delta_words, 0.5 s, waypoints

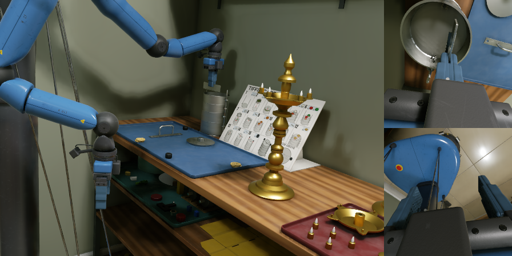R -225 493 1050, 0 100 0, 11 0 -99, 94. L 115 222 1816, 1 100 1, -76 2 -64, 2. Base. Camera 1308, 2 24 97, 100 -8 0

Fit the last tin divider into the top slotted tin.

R right 0 L right 26 down 14 away 6 cw 4 tipleft 1 close 2
